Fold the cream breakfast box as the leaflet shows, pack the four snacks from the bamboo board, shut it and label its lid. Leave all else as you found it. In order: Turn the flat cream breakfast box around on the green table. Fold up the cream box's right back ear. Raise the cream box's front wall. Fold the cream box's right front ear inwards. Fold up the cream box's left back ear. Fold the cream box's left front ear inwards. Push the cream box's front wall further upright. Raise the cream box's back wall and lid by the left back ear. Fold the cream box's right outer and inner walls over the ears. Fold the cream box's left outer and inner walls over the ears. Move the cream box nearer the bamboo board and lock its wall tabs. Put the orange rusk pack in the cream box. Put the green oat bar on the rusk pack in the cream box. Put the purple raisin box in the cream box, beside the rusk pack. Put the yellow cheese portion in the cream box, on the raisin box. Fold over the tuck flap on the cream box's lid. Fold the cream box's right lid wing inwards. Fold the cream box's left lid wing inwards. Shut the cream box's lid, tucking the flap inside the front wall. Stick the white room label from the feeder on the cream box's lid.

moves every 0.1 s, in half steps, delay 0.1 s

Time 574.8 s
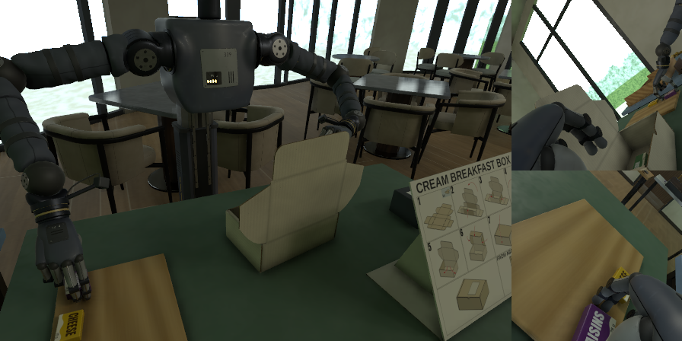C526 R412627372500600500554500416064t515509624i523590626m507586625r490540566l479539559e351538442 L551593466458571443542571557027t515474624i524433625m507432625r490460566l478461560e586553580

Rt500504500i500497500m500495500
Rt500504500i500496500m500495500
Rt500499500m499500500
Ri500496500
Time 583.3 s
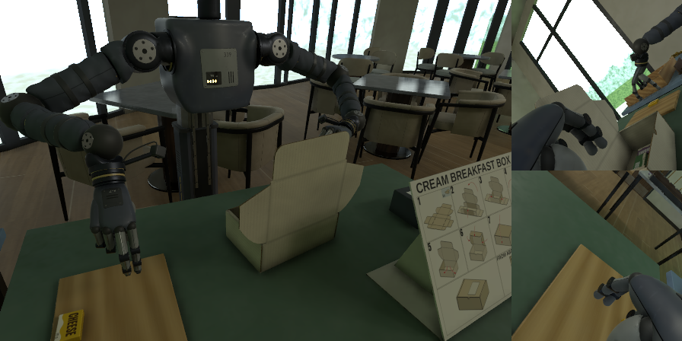C526 R437608370500600500539500408090t515494625i524599625m506599625r490540566l479539560e360557438 L551593466458571443542571557027t515474624i524433625m507432625r490460566l478461560e586553580

R437512416500508500500
R439514415497508500500
R440514417497508500500
R456510440500506500500
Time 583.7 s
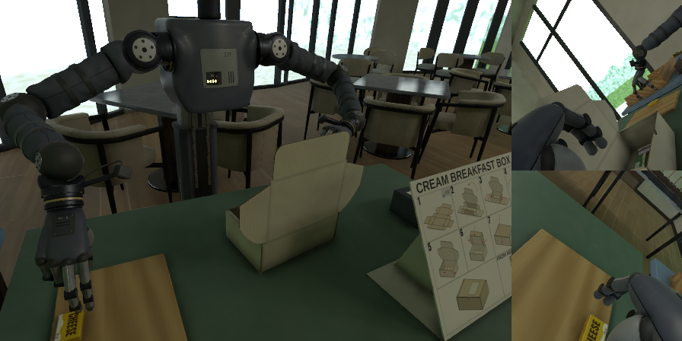C526 R423611351500600500533500406090t515494625i524599625m506599625r490540566l479539560e363558435 L551593466458571443542571557027t515474624i524433625m507432625r490460566l478461560e586553580

R480504475
hold
hold
R500500500
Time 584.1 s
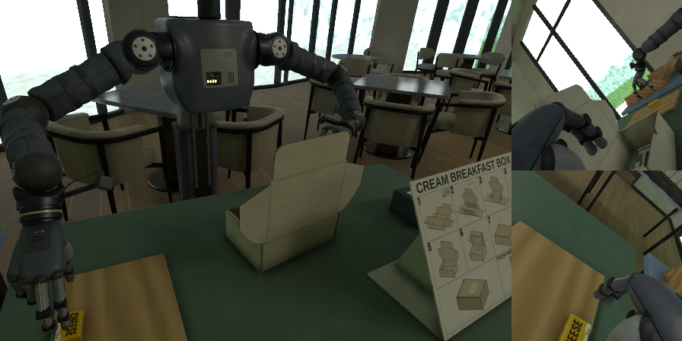C526 R421612348500600500532500405090t515494625i524599625m506599625r490540566l479539560e364558435 L551593466458571443542571557027t515474624i524433625m507432625r490460566l478461560e586553580

hold
R501506499t500504500i500495500m500494500
R502528496500498500500
R500550494500494500500t500504500i500495500
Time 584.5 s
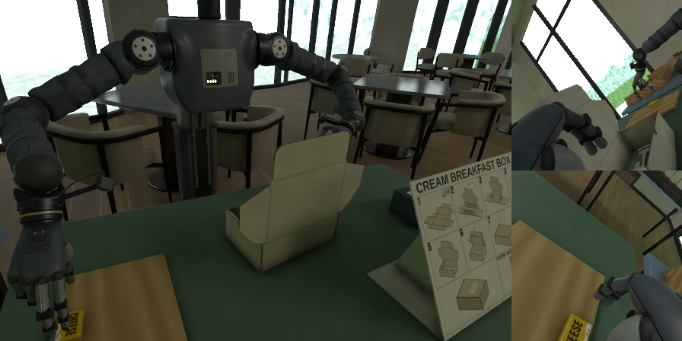C526 R421614348500600500533500405083t515497625i524595625m506595625r490540566l479539560e365560435 L551593466458571443542571557027t515474624i524433625m507432625r490460566l478461560e586553580

R500554494t500504500i500495500m500495500
R500548497499496501500t500504500i500495500m500495500
R500538500t500504500i500495500m500495500
R500528500t500503500i500495500m500495500
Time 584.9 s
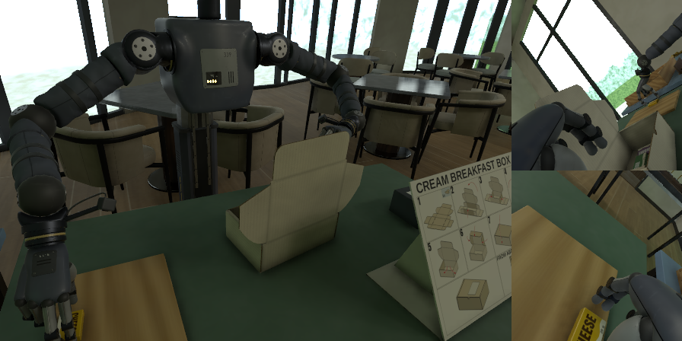C526 R421625347500600500536500407072t515502625i524589625m506589625r490540566l479539560e367564435 L551593466458571443542571557027t515474624i524433625m507432625r490460566l478461560e586553580

R500516500t500503500i500495500m500495500
Rt500503500i500495500m500495500
Rt500503500i500495500m500495500
Rt500503500i500495500m501495500
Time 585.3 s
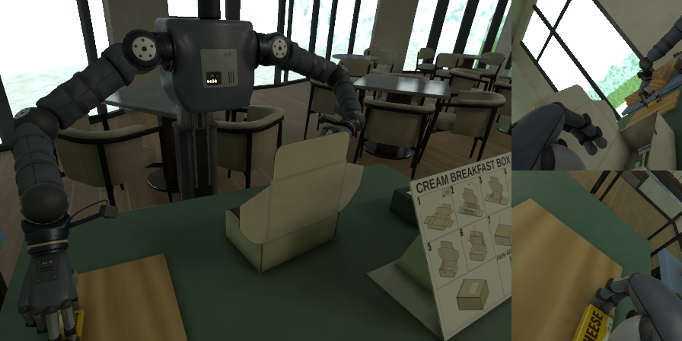C526 R421627347500600500536500407063t515505625i524583625m506583625r490540566l479539560e368566435 L551593466458571443542571557027t515474624i524433625m507432625r490460566l478461560e586553580

Rt500504500i500495500m501495500
Ri500495500m500495500
Rt500499500i500495500m500499500
Rt500501500i500499500
Rt500506500i500499500m500498500r500500499l500500499
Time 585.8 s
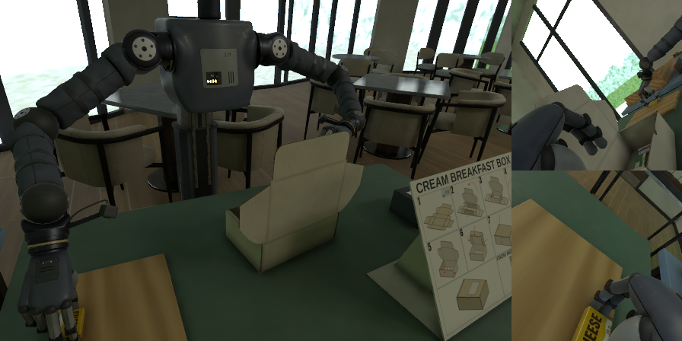C526 R421627347500600500536500407058t515506625i524579626m506579625r490540566l479539560e368565435 L551593466458571443542571557027t515474624i524433625m507432625r490460566l478461560e586553580

R500498500t501512499i499497499m500496499r500500497l500500497
R500490500t501513499i499496499m500495499l501500497
R500476500i499495500r500500497
R500458500t500512500i500492500m500492499r500500497l501501497
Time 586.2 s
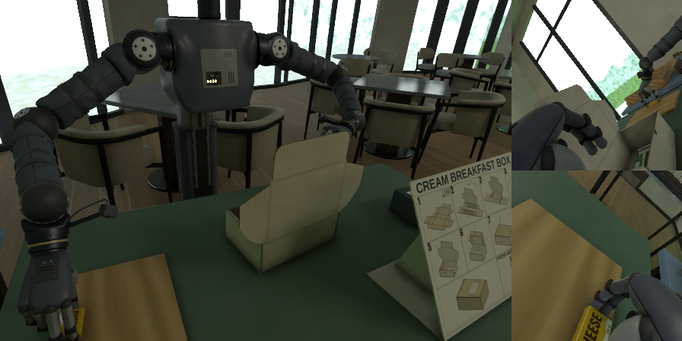C526 R421625347500600500536500407056t515509624i523579625m506579625r490540563l479539557e367564435 L551593466458571443542571557027t515474624i524433625m507432625r490460566l478461560e586553580

R500444500
R500434500r500500497
R500438500501500499500t500513499i499494499r500500497l500500498
R500462500
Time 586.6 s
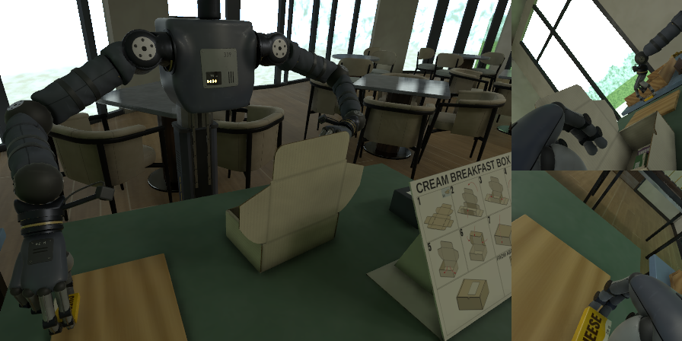C526 R421613347500600500536500407056t515507625i524578626m507578625r490540560l479540554e364559434 L551593466458571443542571557027t515474624i524433625m507432625r490460566l478461560e586553580

R500488500m499494498r500501497l500500498
hold
hold
R533484530500498500500m500494499r499501499l500501499
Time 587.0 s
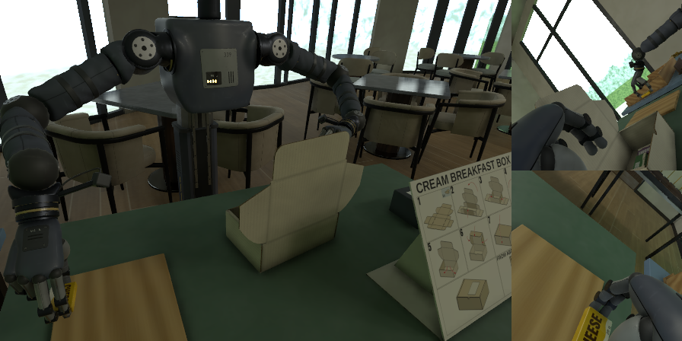C526 R421610347500600500536500407055t515508624i523578625m506578625r491541557l479540552e364558434 L551593466458571443542571557027t515474624i524433625m507432625r490460566l478461560e586553580

R564468561500494500500
R576462574500492500500e493488501
R577462573500492500500r500502499l500501499
R576462571500492500500
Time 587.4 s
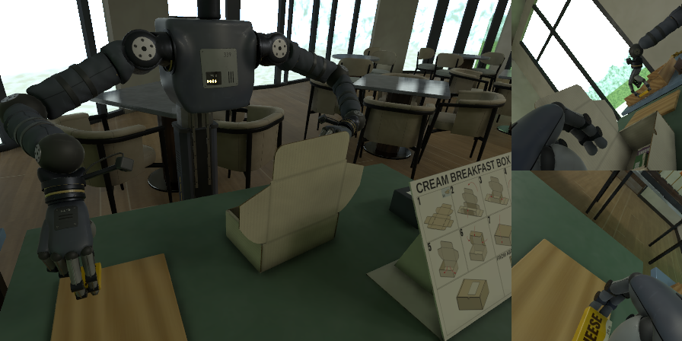C526 R433604359500600500539500408056t515508624i523578625m506578625r490541557l478541551e363557434 L551593466458571443542571557027t515474624i524433625m507432625r490460566l478461560e586553580

R576464571500492500500
R576464571500492500500
R576464571503492500500
R578466570503492500500
